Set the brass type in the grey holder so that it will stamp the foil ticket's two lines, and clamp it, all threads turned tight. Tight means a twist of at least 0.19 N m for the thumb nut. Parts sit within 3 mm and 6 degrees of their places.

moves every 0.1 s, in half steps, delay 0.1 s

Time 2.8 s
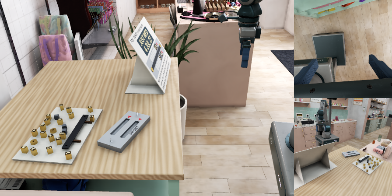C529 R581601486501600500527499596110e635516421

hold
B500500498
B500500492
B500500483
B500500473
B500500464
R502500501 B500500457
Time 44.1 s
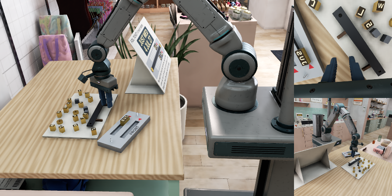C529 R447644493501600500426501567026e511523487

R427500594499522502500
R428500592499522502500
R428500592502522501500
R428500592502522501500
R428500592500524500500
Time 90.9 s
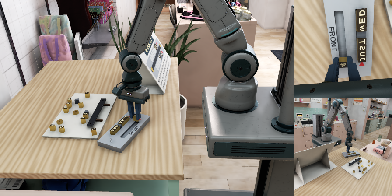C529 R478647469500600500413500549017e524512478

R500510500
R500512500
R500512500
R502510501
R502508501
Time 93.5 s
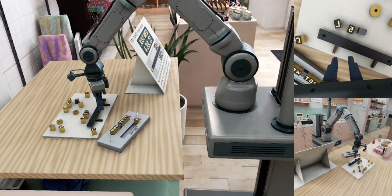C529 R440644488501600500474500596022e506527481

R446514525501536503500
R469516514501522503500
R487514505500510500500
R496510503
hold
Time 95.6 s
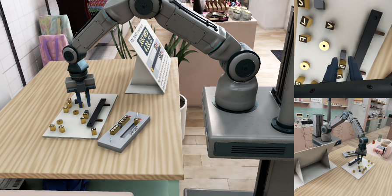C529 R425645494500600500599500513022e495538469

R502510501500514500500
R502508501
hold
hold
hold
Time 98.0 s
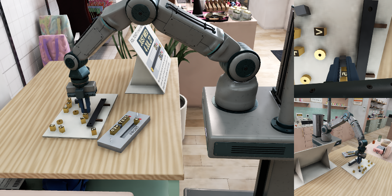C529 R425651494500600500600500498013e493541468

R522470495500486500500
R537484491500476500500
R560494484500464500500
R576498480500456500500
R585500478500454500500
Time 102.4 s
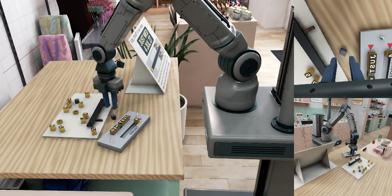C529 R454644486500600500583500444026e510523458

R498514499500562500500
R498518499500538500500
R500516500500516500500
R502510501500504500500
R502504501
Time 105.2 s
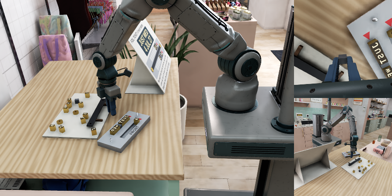C529 R454648485500600500555500416017e506527453

R543456465500472500500
R561474449501464498500
R571490438501460498500
R569500437500460500500
R560504447500464500500
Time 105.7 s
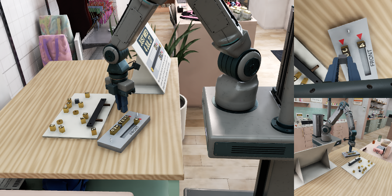C529 R468640473500600500577500436017e521516451

R544510463498474499500
R526516477498484499500
R511518490501492498500
R504516497
R500508500500500500500
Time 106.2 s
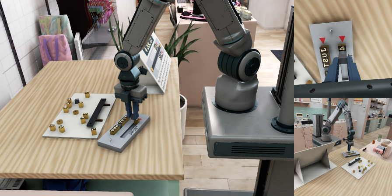C529 R476644466500600500587500451017e526513450

hold
hold
hold
R500500500
R501502503
R501506503
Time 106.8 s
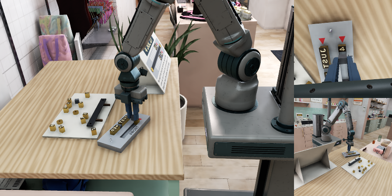C529 R476644466500600500587500451017e525514450

R500510500
R500510500
R501510503
R501512503
R500512500
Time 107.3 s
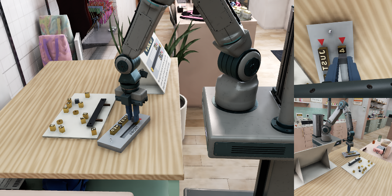C529 R477647466500600500587500451017e523515450

R501512498
R500510500
R499510502
R499510502
R502510501
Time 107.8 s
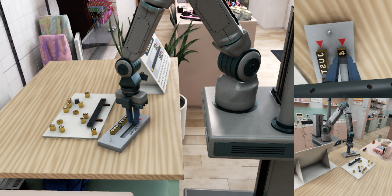C529 R477650466500600500587500451017e521516450

R502508501
R502504501
hold
R500500500
hold
hold
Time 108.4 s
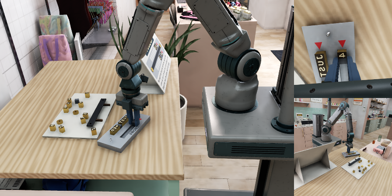C529 R477652467500600500587500451017e519517451

R500500500500500500510
R500500500500500500509
hold
hold
R500496500
R500484500
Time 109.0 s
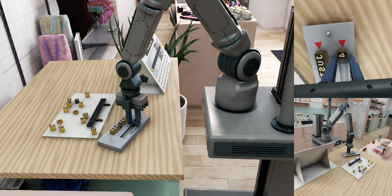C529 R477652466500600500587500451026e519517451

R496472500500496500500
R481464498500486500500
R461468495500476500500
R437480488500464500500
R416490485500454500500
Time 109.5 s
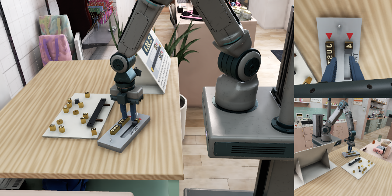C529 R471644466500600500593500463026e523515451

R399496485500448500500
R395500484500448500500
R401502485499450502500
R417504488499456502500
R442512492499466502500
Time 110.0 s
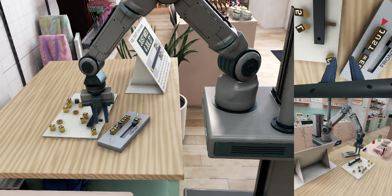C529 R445644462500600500600500508026e510524451

R466516493499478502500
R484516497
R496510498500496500500
R500504500
hold
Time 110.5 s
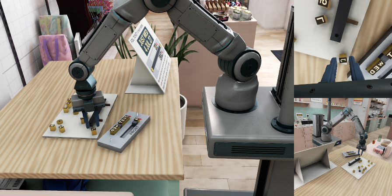C529 R439647460500600500597500523026e504530452

hold
R499506502
R499512502500502500500
R499518502
R502520501
R502518501
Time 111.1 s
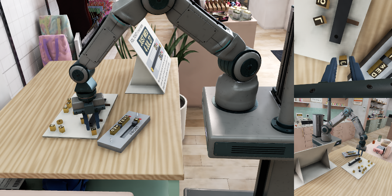C529 R438650461500600500598500522026e503531452

R500514500
hold
hold
R500500500500500500484
hold
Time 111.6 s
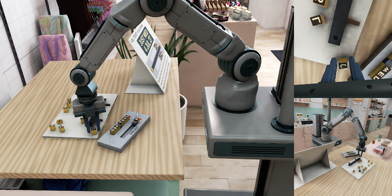C529 R439653461500600500598500522025e501533452

R500502500
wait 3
R500488500
R500474500
R504456502500494500500
R506446501500484500500
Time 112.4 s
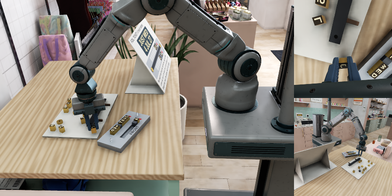C529 R439649461500600500598500522017e502531452

R514452502500464500500
R525464503500444500500
R538480504500426500500
R547492504500414500500
R551498504500410500500
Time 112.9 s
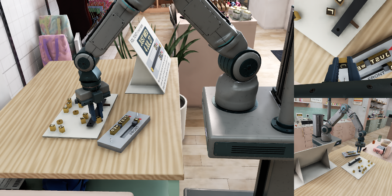C529 R445640461500600500576500565017e510523457

R551500504500408500500
R553500505500408500500
R553500505500408500500
R551500504500408500500
R551500504500408500500
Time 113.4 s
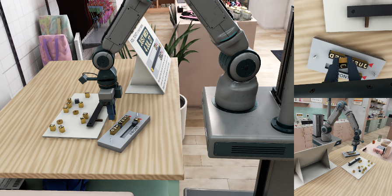C529 R459640462500600500501500600017e518516465

R551500504500408500500
R551500504500408500500
R547502504500414500500
R538504504500422500500
R527510504501442498500
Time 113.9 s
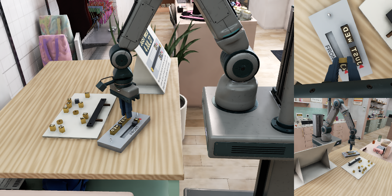C529 R472640463500600500427500569017e525512473

R515516501500462500500
R507518499500482500500
R502514501
R500508500
hold
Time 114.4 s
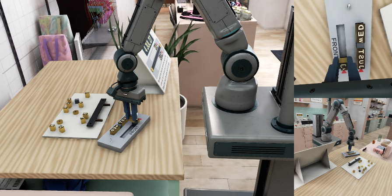C529 R475644463500600500413500549017e524512475

hold
hold
R500502500
R498504499500498500500
R498508499
R500510500
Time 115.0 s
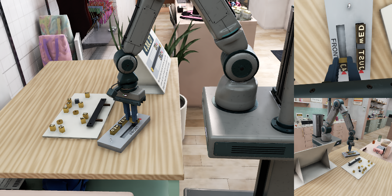C529 R475645463500600500413500549017e523513475

R500510500
R500510500
R500512500
R500512500
R500512500
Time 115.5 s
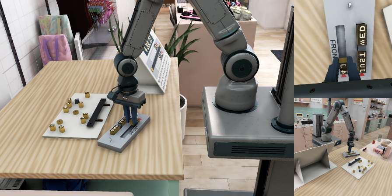C529 R475648463500600500413500549017e521514475

R500510500
R502510501
R502510501
R502508501
R501506503
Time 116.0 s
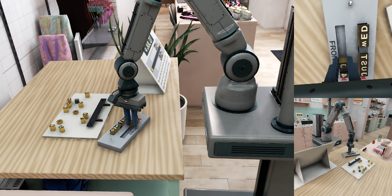C529 R475650463500600500413500549017e519516475

hold
hold
hold
R502500501502500501510
R502500501502500501509
hold
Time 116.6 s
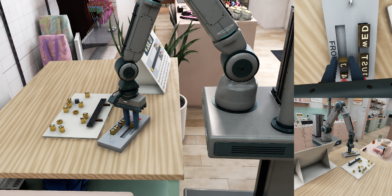C529 R475651463500600500412500548027e518516474

hold
R500494500
R500484500
R491472500500502500500
R477466502
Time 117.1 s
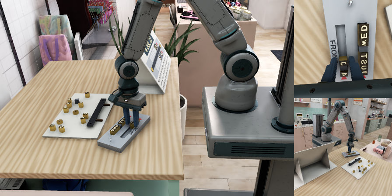C529 R475649463500600500413500549026e519515474

R452470504500502500500
R425482505498504499500
R403494505498506499500
R388500507500506500500
R379500507500506500500
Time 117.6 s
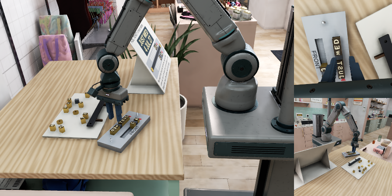C529 R457644464500600500415500552026e516518476

R378500507500506500500
R378500507499506502500
R378500507501506503500
R384500507501506503500
R394502505500506500500
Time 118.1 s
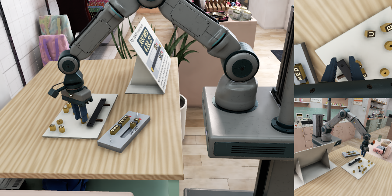C529 R424644467500600500418500557026e498534477

R415506507500506500500
R441514503
R466516502501502503500
R487514500
R496510500
